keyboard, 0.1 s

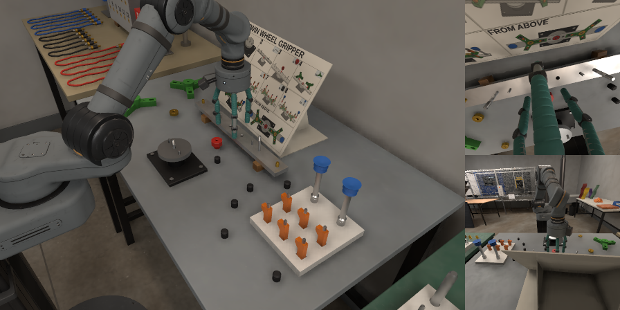R 0 614 915, 0 100 1, 89 0 -45, 90. Base. Camera 1523, 0 63 78, 100 0 0

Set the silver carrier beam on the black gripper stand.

> f4 s4
